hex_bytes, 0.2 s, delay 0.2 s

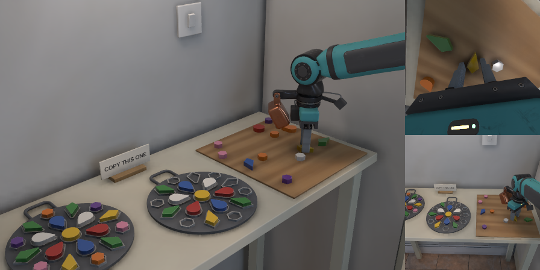R 276 572 1160, 0 100 0, -11 0 -99, 35. Camera 597, -1 42 91, 100 2 0

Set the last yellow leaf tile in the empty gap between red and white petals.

8067F77E4800800800FFF
